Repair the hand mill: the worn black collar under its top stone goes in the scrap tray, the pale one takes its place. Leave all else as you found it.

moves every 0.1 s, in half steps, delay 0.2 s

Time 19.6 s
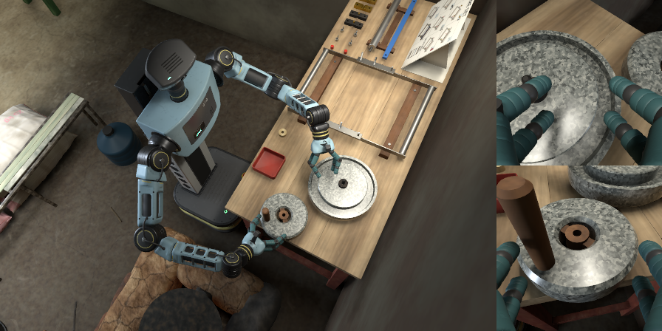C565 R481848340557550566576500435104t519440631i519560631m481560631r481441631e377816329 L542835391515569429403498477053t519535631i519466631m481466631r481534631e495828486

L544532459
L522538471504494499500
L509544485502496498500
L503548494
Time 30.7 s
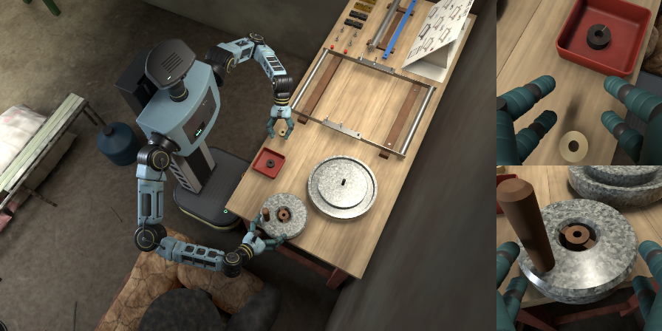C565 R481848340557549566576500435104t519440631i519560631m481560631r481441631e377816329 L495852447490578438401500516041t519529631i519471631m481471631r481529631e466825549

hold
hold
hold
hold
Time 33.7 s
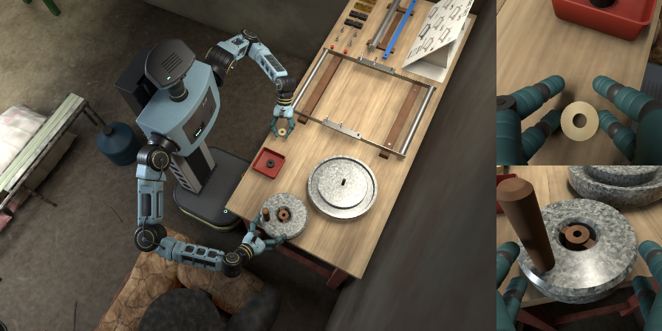C565 R481848340557550566576500435104t519440631i519560631m481560631r481441631e377816329 L496862451489578438402500518022t519519631i519480631m481475632r481524632e462826550

L498456502t500493497i500512495m500516495r500485496
Lt500493497i500512495m500517494r500484495
Li500508497m500516495
hold
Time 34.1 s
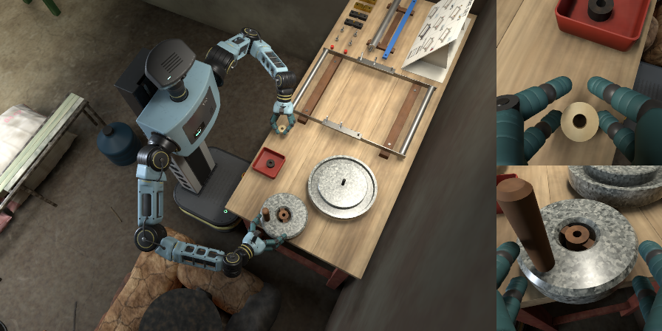C565 R481848340557550566576500435104t519440631i519560631m481560631r481441631e377816329 L496855452489578439402500518006t519512629i519490628m481477631r481524631e463824550

Li500501500
hold
L505496495
L516488481500498500500
L534478462498496500500
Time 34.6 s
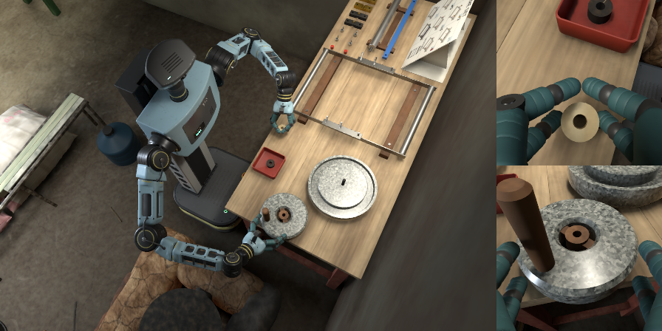C565 R481848340557550566576500435104t519440631i519560631m481560631r481441631e377816329 L496855451489578439402500518000t519510628i519494626m481478631r481524631e464824550

L549470442498492500500e565522445
L565462425498488500500e576534421
L573458412500486500500e582538399
L579456405500484500500e580532387
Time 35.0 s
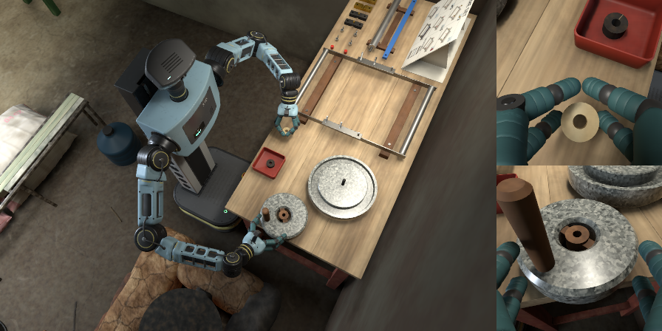C565 R481848340557550566576500435104t519440631i519560631m481560631r481441631e377816329 L504851443491578438401500514000t519510628i519494626m481478631r481524631e473827542

L582456401500482500500e577522380
L582456399498480500500e569510379
L584456400498480498500e563500380
L584458398498480498500
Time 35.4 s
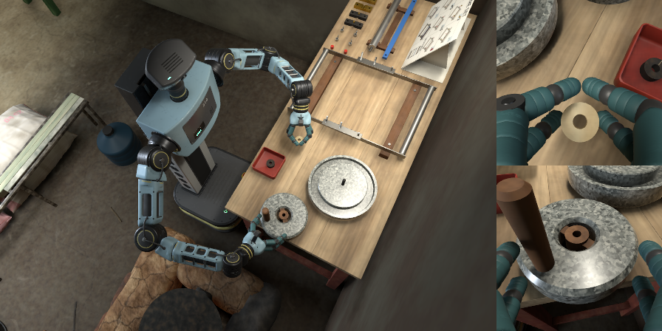C565 R481848340557550566576500435104t519440631i519560631m481560631r481441631e377816329 L518844427496578438400499505000t519510628i519494626m481478631r481524631e486831524

L584460398498480498500
L584462398498478498500
L584464400498478498500
L584466400500480498500
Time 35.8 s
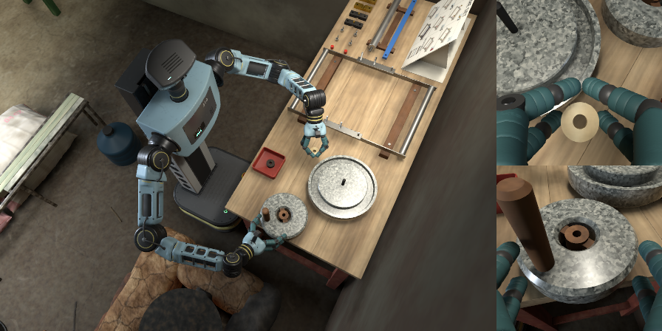C565 R481848340557550566576500435104t519440631i519560631m481560631r481441631e377816329 L532838410503578437400499494000t519510628i519494626m481478631r481524631e495828504

L584468400498482498500
L579474405498484498500
L573482414498486498500
L558492431498488498500
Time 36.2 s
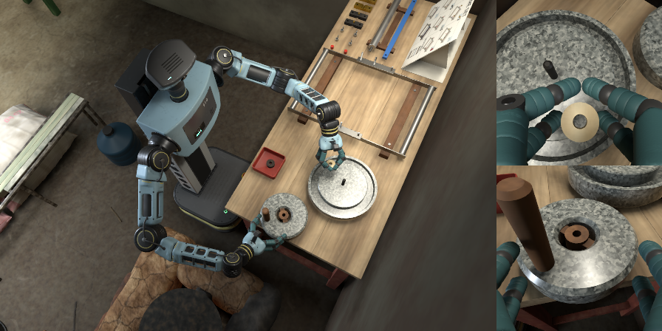C565 R481848340557550566576500435104t519440631i519560631m481560631r481441631e377816329 L546833393509578438401499484000t519510628i519494626m481478631r481524631e500819485

L542504451
L526510470498494498500
hold
hold
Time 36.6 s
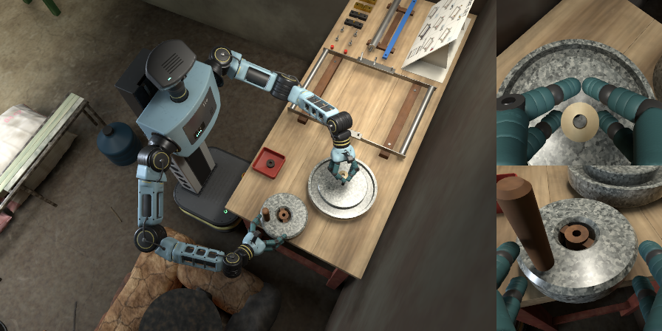C565 R481848340557550566576500435104t519440631i519560631m481560631r481441631e377816329 L555833383513578439402499479000t519510628i519494626m481478631r481524631e500811474

hold
hold
hold
L497504504
L497512504
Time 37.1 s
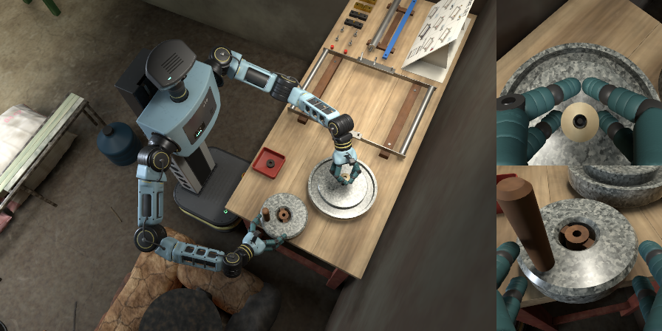C565 R481848340557550566576500435104t519440631i519560631m481560631r481441631e377816329 L555833382514578438402500478000t519510628i519494626m481478631r481524631e500810473

L497520504e493514493
L499526504e491516492
L498538502e491518494
L500544502
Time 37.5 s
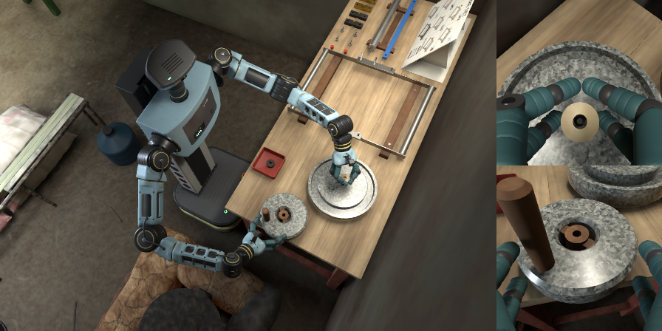C565 R481848340557550566576500435104t519440631i519560631m481560631r481441631e377816329 L555836382514578438402500478000t519510628i519494626m481478631r481524631e499812473

L499550504
L499548504
L499540504
L497530504
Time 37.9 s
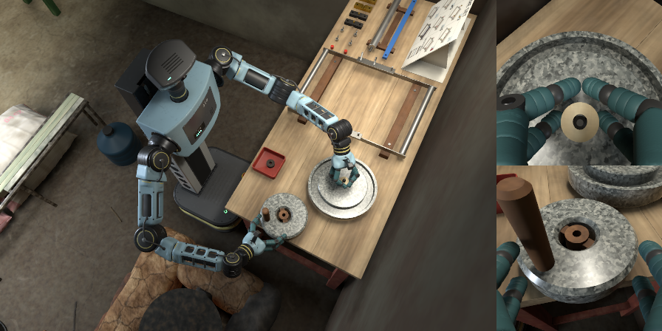C565 R481848340557550566576500435104t519440631i519560631m481560631r481441631e377816329 L555844382514578438402500478000t519510628i519494626m481478631r481524631e498815473

L497516504
hold
hold
hold
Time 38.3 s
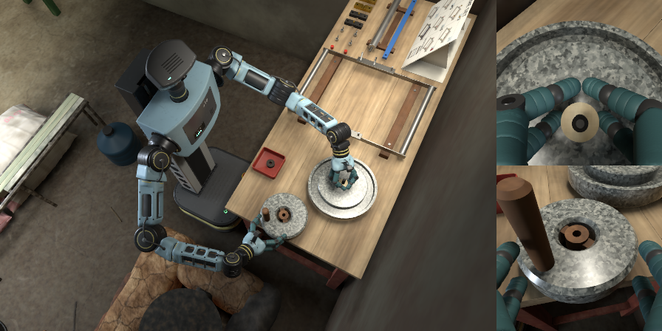C565 R481848340557550566576500435104t519440631i519560631m481560631r481441631e377816329 L555848382514578438402500478000t519510628i519494626m481478631r481524631e497817473

hold
hold
L499500504
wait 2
R495500505500504500500 L499498504t500504502i500495502m500511497r500489497
R491500506500508500500 L499496504t500522506i500477507m500492502r500507502
R489500506500512500500 L499486504t500540505i500455506m500470502r500529502
R487498506500512500500 L498474500t500544501i500452502m500463500r500535500
L494456491496504499500t500531498m500468498r500531498
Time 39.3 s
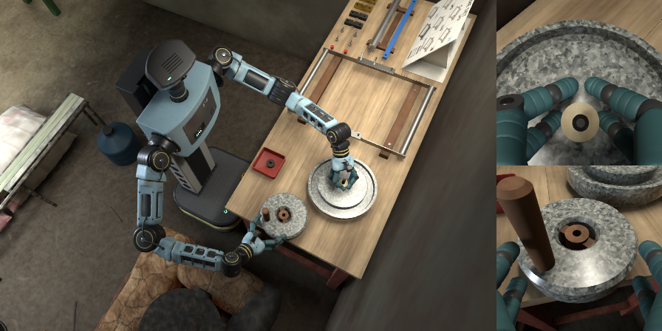C565 R480848341558550564574500433104t519440631i519560631m481560631r481441631e374815329 L555848383514578438402500478022t519522632i519483631m481475632r481526632e497817473

L488442479494508501500i500481497m500483497r500517497
R497500504 L475436473490512500500r500507498
L458436472488514500500
L436448474486516499500
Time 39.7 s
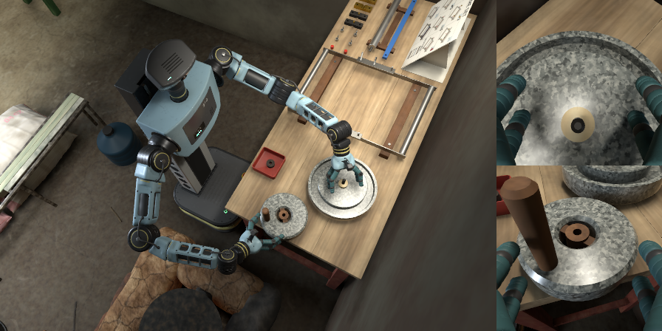C565 R479848341561549562571500430104t519440631i519560631m481560631r481441631e372814328 L554841380512576437402499480101t519559631i519442631m481441631r481559632e498814472

L417462478484518501500
L397484485480522500500e483558525
L383502492478526500500e475572534
L376520499475528501500e466582540
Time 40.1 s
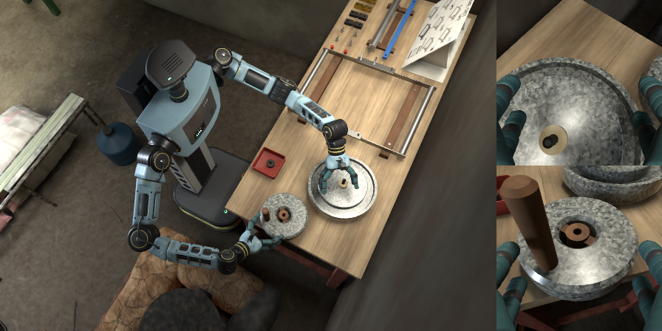C565 R479848341561549562571500430104t519440631i519560631m481560631r481441631e372814328 L544833376506571430401499489103t519560631i519441631m481440631r481560631e497818474

L373532505475528501500
L376542511475528501500
L379550518478528500500
L390554524482524501500
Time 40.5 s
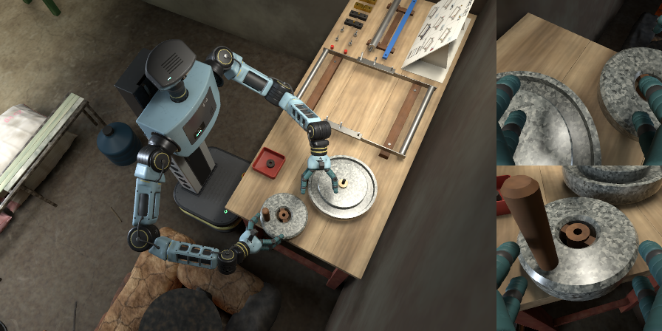C565 R479848341561549562571500430104t519440631i519560631m481560631r481441631e372814328 L524836375495561421400498505103t519560631i519440631m481440631r481560631e491832482

L403554527484520501500
L426546527487516502500e458544541
L448538527491512502500
R500498502 L470524519
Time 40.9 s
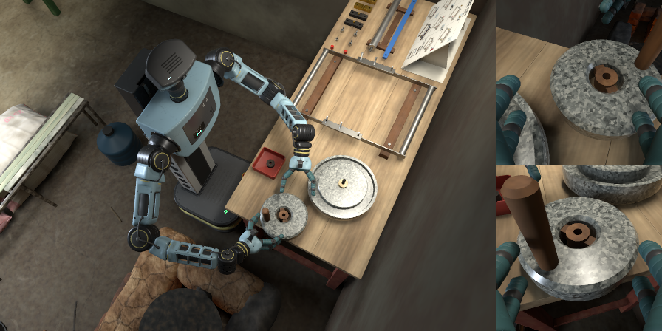C565 R479848341561549562571500430104t519440631i519560631m481560631r481441631e372814328 L506844378485553416401500517103t519560631i519440631m481440631r481560631e484841491

L486512512
hold
hold
hold
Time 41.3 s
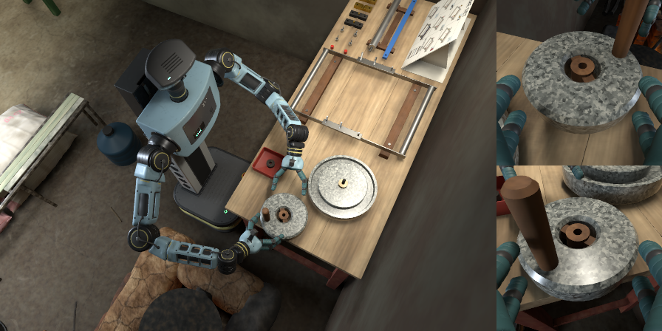C565 R479848341561549562571500430104t519440631i519560631m481560631r481441631e372814328 L501848381481550416402499521103t519560631i519440631m481440631r481560631e481843494

R499506504 L500506502
R499516504 L500516502498500498500
R500528502500502502500 L500528500
R502536502 L500536500
R501540504 L498540498
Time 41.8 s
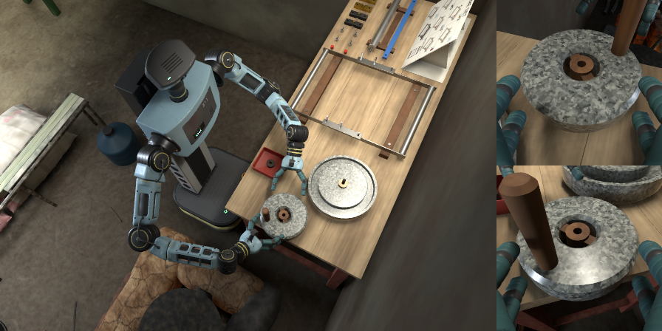C565 R479850341561549562571500430104t519440631i519560631m481560631r481441631e372815329 L501850381481550416402500521103t519560631i519440631m481440631r481560631e481844494

R502540509 L496540497
R502534511 L495534495
R504526513 L493526493
R508516520 L488516486
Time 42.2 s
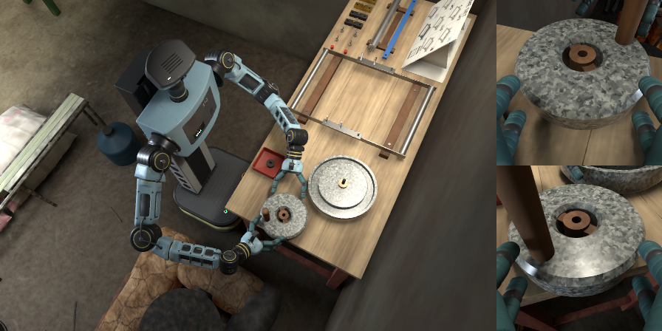C565 R479856341561550561571500429104t519440631i519560631m481560631r481441631e373817330 L501856380482550415402500521103t519560631i519440631m481440631r481560631e479845494

R515508527 L486510475
R520504536 L484506466
R523502539 L481502462
R524502543m500497501 L481502462
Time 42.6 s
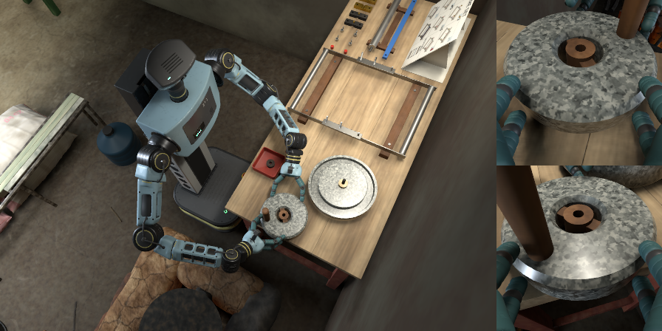C565 R481859344561550561571500429104t519440631i519560631m481561631r481439631e375819330 L499859377482550415402500521103t519560631i519440631m481440631r481560631e478846491

R525502541m500492503 L481500462m500506502r500495502
R522502537m500485506r500509503 L484500466m500512505r500491504e492502468
R519500530m500479508r500514505 L487498473m500519507r500487505
R516500525m500473510r500517506 L490498478m500525510r500483506
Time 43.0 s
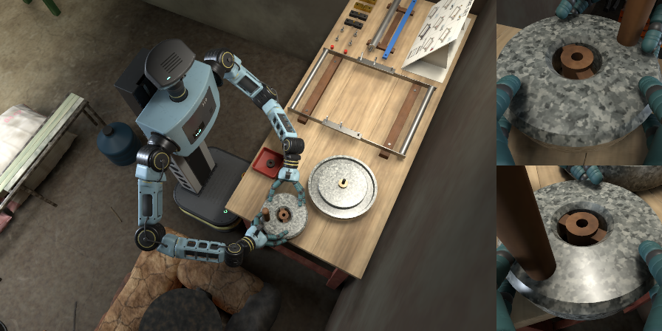C565 R484860348561551560570500429104t519440631i519560631m481576624r481429627e376820331 L497860372483551416402500520103t519560631i519440631m481424624r481570627e478846488

Rm500468511r500520507 Lm500530511r500480506
Rm500463512r500522507 Lm500535512r500478507
Rm500459512r500525508 Lm500540513r500476507
Rm500455512r500527508 Lm500544513r500474507
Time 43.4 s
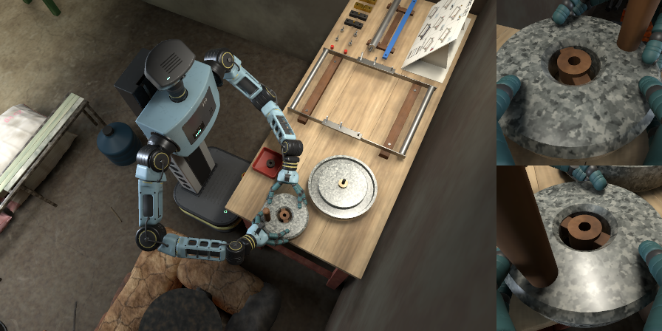C565 R484860349562552559569500428104t519440631i519560631m481580623r481429627e376820331 L497860371484552416402500519103t519560631i519440631m481420622r481571627e477846487

Rm500451512r500529508 Lm500549513r500472507
Rm500447511r500531508 Lm500553512r500470507
Rm500443511r500533508 Lm500557511r500468507
R508500524m500439510r500535508 Lm500561510r500466507
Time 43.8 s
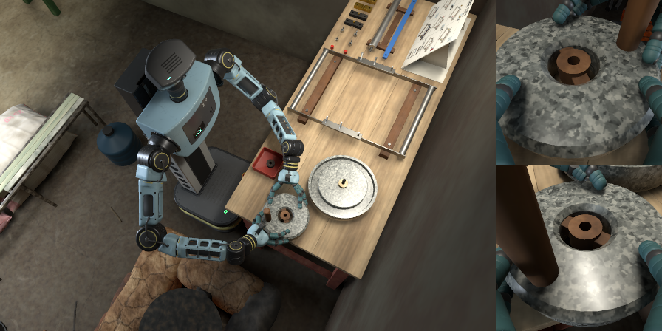C565 R485860349562552559569500428104t519440631i519560631m481579623r481430628e376820331 L497860371484552416402500519103t519560631i519440631m481421623r481570627e477846487

R508498524m500436509r500537507 L485496485m500563509r500464507
R507494526r500539507 L483492485m500564509r500462507
R509490526r500541507 L483488485r500460507
R507486526r500543507 L483482485r500458507
R507478526r500545506 L483476485r500456507
R507470528r500547506 L483468485r500454506
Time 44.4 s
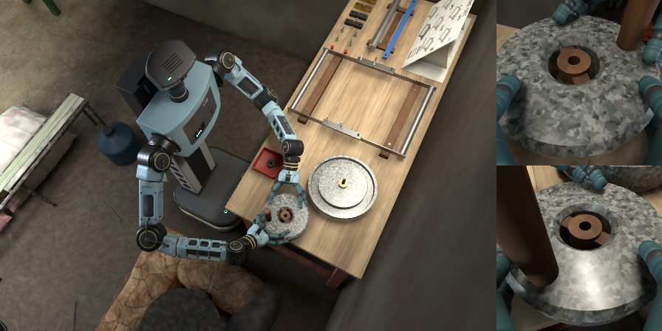C565 R485860349562552559569500428104t519440631i519560631m481579623r481430628e376820330 L498860371484552416402500519103t519560631i519440631m481421623r481570627e478846487

R507462528r500548505 L483460485r500452506
R507460528r500550505 L482456486r500451505
R507464528r500551504 L482460486r500449505
Rr500552504 Lr500447504
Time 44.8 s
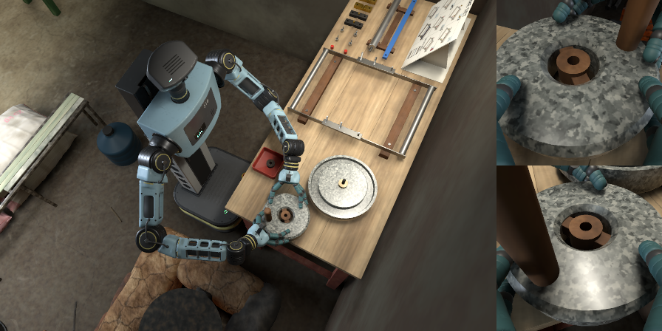C565 R485857349561552559569501428104t519440631i519560631m481579623r481431628e375818330 L498858371483552417402500520103t519560631i519440631m481421623r481569628e479845487

Rr500553503 L483478485
Rr500553503 Lr500447503
R507486526
hold
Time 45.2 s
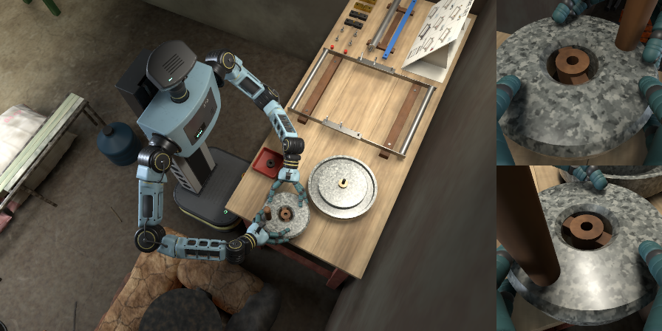C565 R485855349561552560569501428104t519440631i519560631m481580623r481432629e375818330 L498855371483552417402499520103t519560631i519440631m481420623r481568629e479844487

R507484528 L482482486
R507472526 L484468487r500448503
R509454526 L486452487
R517432530 L494430491
R528418536 L505416497
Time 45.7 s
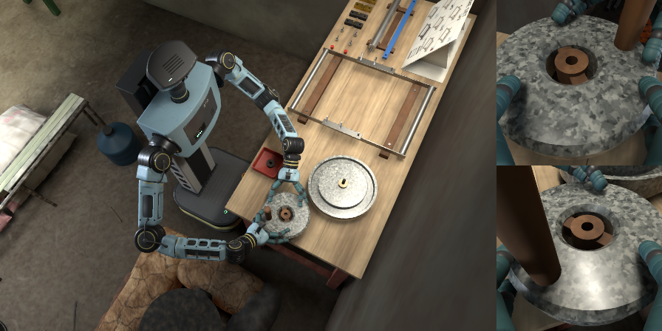C565 R485854349561552560569501428104t519440631i519560631m481580622r481432629e375817329 L497854371483552417402499520103t519560631i519440631m481420622r481567629e480844487

R545410545 L523406508e526472480
R561408554 L540404516
R576412561 L552410524
R587420567501494494500 L562420528
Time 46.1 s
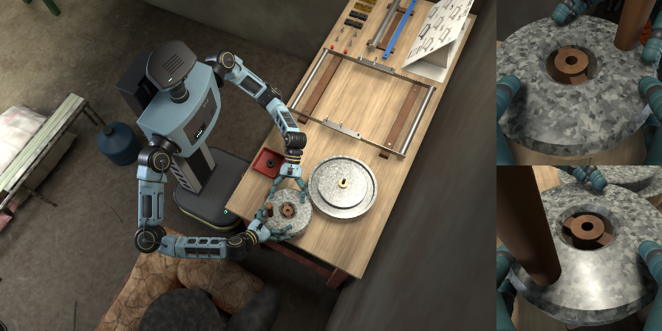C565 R489843351561552560569502428104t519440631i519560631m481580622r481432629e380815328 L501843373483552417402499520103t519560631i519440631m481420623r481567629e484840486

R593430570 L569428531494502499500
R598438573 L573438534
R598450575501494492500 L575448536494502499500
R600460576501494492500 L575460536
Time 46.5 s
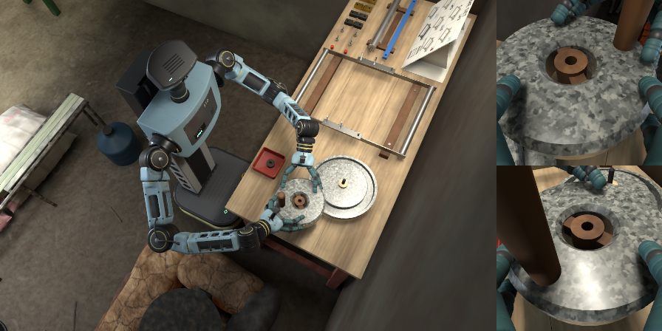C565 R502832357560552560570502428104t519440631i519560631m481580622r481432629e395816330 L514833380483552416402499519103t519560631i519440631m481420622r481566629e490834488

R601470578 L577470537492502499500e520472492
R603476578501494494500 L579478537e518472489
R603480580 L580482537494502499500e521468486
R603482580499494494500 L579484535494502499500
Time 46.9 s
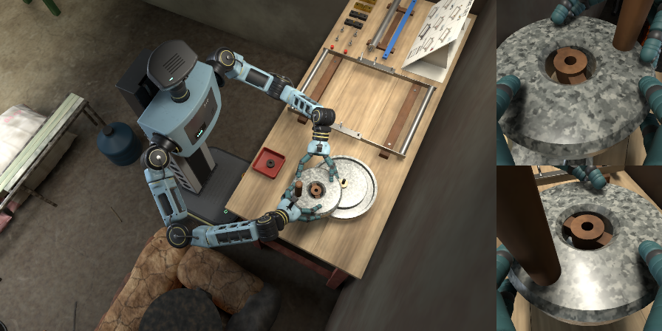C565 R518829365560552561571502429104t519440631i519560631m481580622r481432629e411815335 L530829388484552416402499518103t519560631i519440631m481419622r481566629e494829490

R596484577500494492500 L571484532494502499500
R584484573 L560484526
R566490563 L544490516
R549496554 L527496507
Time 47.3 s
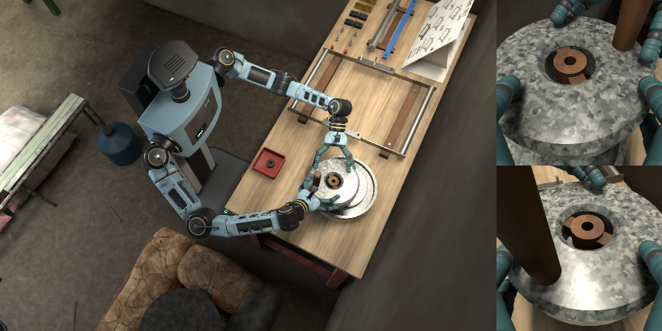C565 R534829373559552562572502430104t519440631i519560631m481580622r481432629e426812344 L546829396485552416401499517103t519560631i519440631m481419622r481565630e498824490

R530504544 L509504498
R519508538 L498510489
R510504532 L489504484
R505496529 L483496481
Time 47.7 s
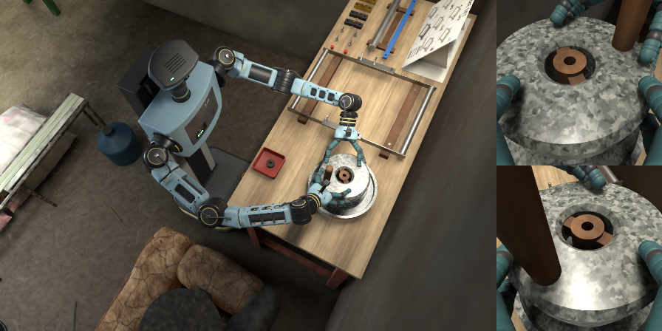C565 R542831377559552562572502430104t519440631i519560631m481580622r481432629e432811350 L553831400485552416401499517103t519560631i519440631m481419622r481565630e499822489

hold
hold
hold
R501488527 L479488480
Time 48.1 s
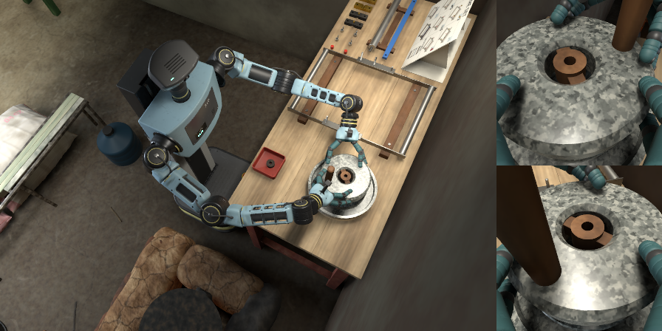C565 R543833377559552562572502430104t519440631i519560631m481580622r481432629e433811350 L554833401486552416401499517103t519560631i519440631m481419622r481565630e499822489

R501492527 L480494478
R501498527 L480498478
R501500527 L480502478
R501506527 L477506479
R501510529 L477512479
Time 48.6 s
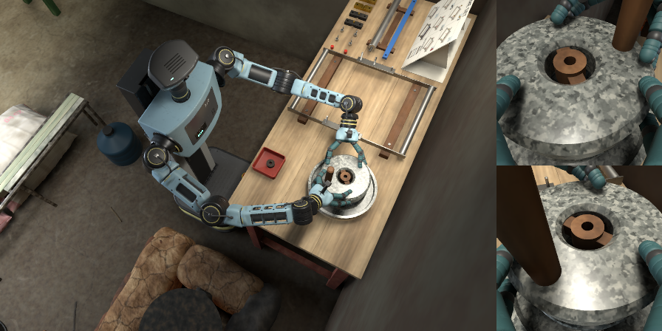C565 R543835377559552562572502430104t519440631i519560631m481580622r481432629e433812351 L554835400486552416401499517103t519560631i519440631m481419622r481565630e499822489

R501516529 L479516480
R501518529 L479518480
R501516529 L480518478
R501514529 L479514480
